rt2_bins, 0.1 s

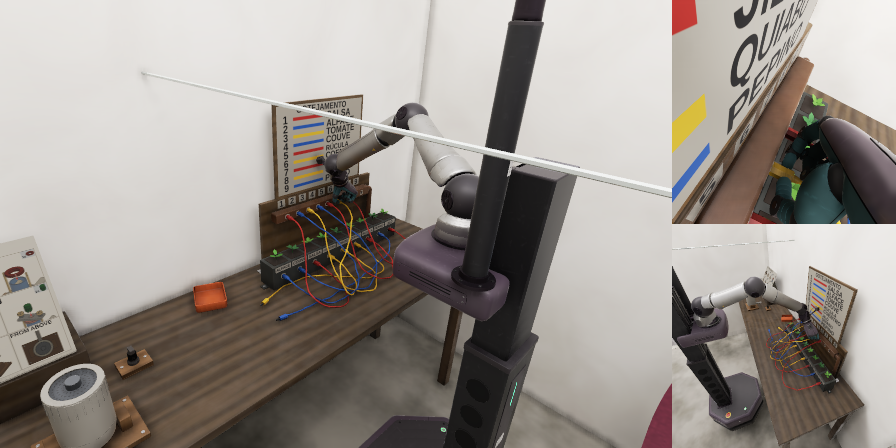R 707 -220 204, 26 7 -96, 1 -100 -7, 1, tips 17 35 105, 19 58 108, 6 45 63, -10 43 56, -22 42 51. Base. Camera -361 864 834, 64 -64 -43, -70 -72 3

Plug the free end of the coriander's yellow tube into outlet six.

0 128 128 128 128 128 128 250 128 124 130 127 132 129 128 128 128 128 128 128 128 128 128 128 128 128
